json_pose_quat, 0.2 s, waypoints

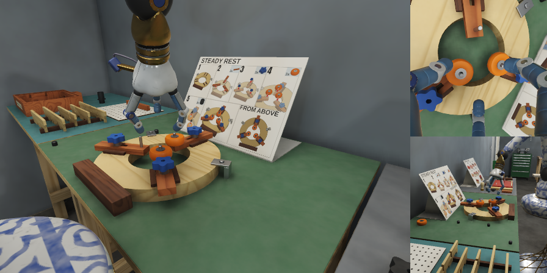R 437 204 135, 20 35 -92, 98 -8 18, 75, tips 0 -46 147, 39 22 147, -40 23 147. Base. Camera 169 -227 279, 65 67 -35, 71 -70 -1
{"arm": {"position": [0.437, 0.204, 0.135], "rotation": [0.057, -0.709, -0.675, -0.197], "gripper": 0.075, "thumb": [0.000, -0.046, 0.147], "index": [0.039, 0.022, 0.147], "middle": [-0.040, 0.023, 0.147]}, "base": [0.000, 0.000, 0.000]}

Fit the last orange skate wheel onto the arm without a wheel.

{"arm": {"position": [0.437, 0.205, 0.134], "index": [0.039, 0.022, 0.146]}, "base": [-0.002, 0.033, 0.000]}
